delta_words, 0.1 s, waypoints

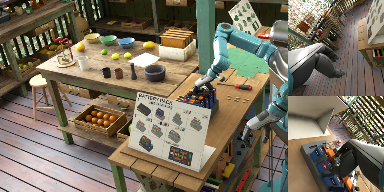R 197 1007 1610, 0 100 0, -99 0 16, 7, tips 17 31 106, 18 63 108, 7 44 74. L 312 841 997, 0 100 0, 99 0 13, 43, tips 15 -18 125, 21 -76 126, 5 -76 126. Base. Camera 2036, -6 51 86, 99 12 0

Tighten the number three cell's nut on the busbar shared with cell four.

R up 1 tipaway 0 open 1t499500500i500500500m499500500 L right 0 tipaway 0 close 1t500500500i500500500 B500500500
